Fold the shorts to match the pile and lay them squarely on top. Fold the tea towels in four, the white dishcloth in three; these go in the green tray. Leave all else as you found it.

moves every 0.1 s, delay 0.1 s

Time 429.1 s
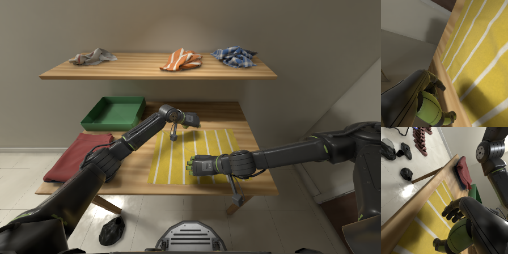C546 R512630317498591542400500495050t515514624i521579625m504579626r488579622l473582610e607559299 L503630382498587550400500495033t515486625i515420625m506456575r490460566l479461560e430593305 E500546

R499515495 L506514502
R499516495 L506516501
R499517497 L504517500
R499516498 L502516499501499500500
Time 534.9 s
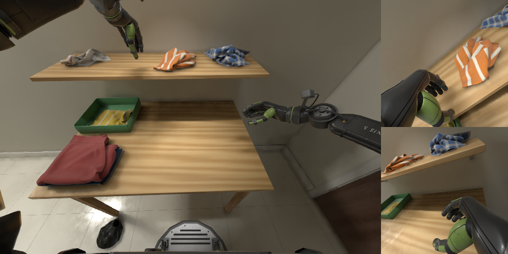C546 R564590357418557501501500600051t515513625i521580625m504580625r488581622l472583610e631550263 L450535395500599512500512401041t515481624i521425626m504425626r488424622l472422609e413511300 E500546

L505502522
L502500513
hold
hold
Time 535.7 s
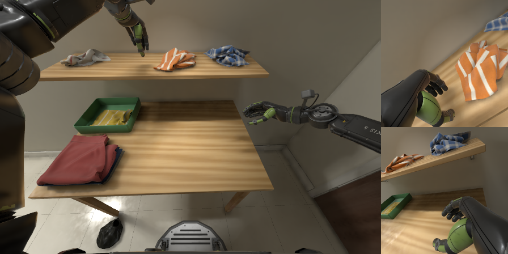C546 R564590357418557501501500600051t515513625i521580625m504580625r488581622l472583610e631550263 L452536404500599514500514401041t515481624i521425626m504425626r488424622l472422609e423514306 E500546

R499499497 L499499496 B502500500
R499498495 L498499494 B504500500
R499499494 L498500493 B506500500
R499499492 L498500492 B507500500
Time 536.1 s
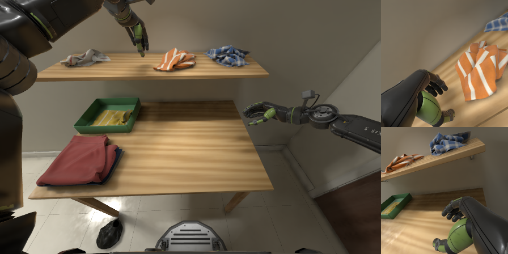C546 R564590356418557501501500600051t515513625i521580625m504580625r488581622l472583610e631550263 L452537403500599514500514401041t515481624i521425626m504425626r488424622l472422609e420514306 E500546

R499499489 L498499490e492494493 B509499500
R498498487 L498498487 B511499500
R499498487 L500498486 B512499500
R499499486 L499500486 B513499500
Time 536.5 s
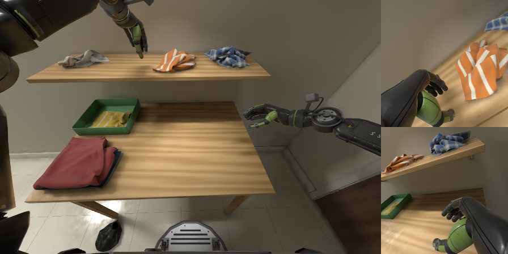C546 R564590351418557501501500600051t515513625i521580625m504580625r488581622l472583610e633551258 L452536399500599514500514401041t515481624i521425626m504425626r488424622l472422609e416512303 E500546

R498499484 L498500484 B514500500
R498499484 L497498483 B515500500
R498498483 L497499483 B515499500
R498498483 L498499483 B516499500
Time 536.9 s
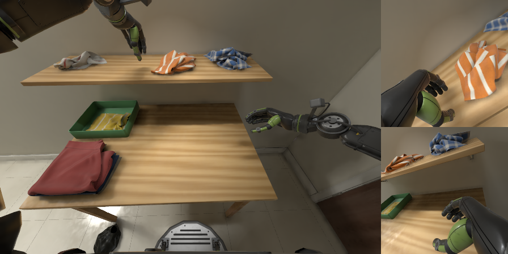C546 R563590345418557501501500600051t515513625i521580625m504580625r488581622l472583610e634551252 L452536392500599514500514401041t515481624i521425626m504425626r488424622l472422609e410511299 E500546

R499499483 L500499482 B516499500
R499499483 L499499483 B516499500
R499499483 L498499483 B515499500
R498499484 L498499484 B514500500
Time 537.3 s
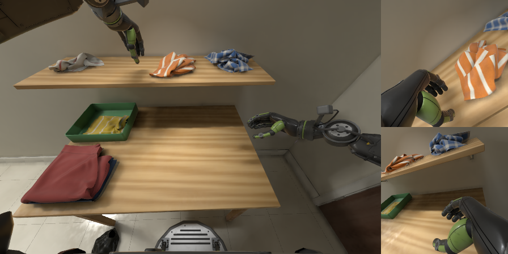C546 R563590338418557501501500600051t515513625i521580625m504580625r488581622l472583610e635552245 L452536385500599514500514401041t515481624i521425626m504425626r488424622l472422609e405510295 E500546

R498499485 L498499485e493496492 B513500501
R498498486 L498498486 B513499500
R499499488 L499499487 B511499500
R500500490 L500500489 B510500500
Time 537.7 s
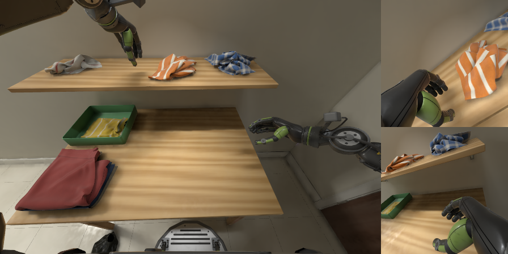C546 R563590332418557501501499600051t515513625i521580625m504580625r488581622l472583610e635552240 L452537379500599514500514401041t515481624i521425626m504425626r488424622l472422609e402509291 E500546

R499499491 L499499491 B508500500
R498498492 L498498492 B506500500
R498498494 L498499494 B505500500
R499499496 L498499496
